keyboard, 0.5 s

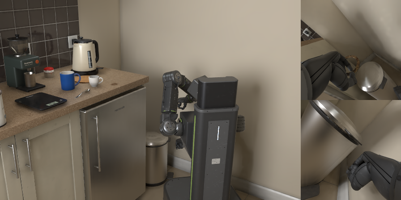R 218 1232 2340, -22 94 27, -60 -35 72, 0, tips 18 37 67, 15 40 105, 5 36 63, -8 34 56, -19 32 50. L 213 877 2269, -25 95 18, 77 31 -55, 0, tips 15 -29 91, 16 -45 92, 5 -38 54, -8 -35 48, -18 -35 44. Camera 1512, 0 34 94, 100 -1 0

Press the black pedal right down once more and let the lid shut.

R> f44 L> f44
